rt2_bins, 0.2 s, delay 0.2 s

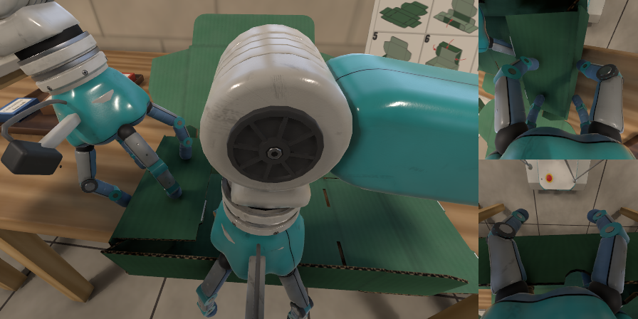R 276 7 773, 2 0 -100, 70 72 2, 111, tips 0 -62 123, 61 0 123, 0 62 123, -62 0 123. L 346 138 844, 3 -31 -95, -76 61 -22, 75, tips 0 44 123, 46 0 123, 0 -44 123, -44 0 123. Base. Head 7 42. Camera 157 10 1049, 74 9 -67, 12 -99 0

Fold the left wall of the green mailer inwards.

0 129 128 130 127 142 128 62 128 128 128 128 128 128 128 128 128 128 128 128 128 128 128 128 128 129 103 128 128 128 128 128 128 128 128 128 128 128 128 128 128 128 128 128
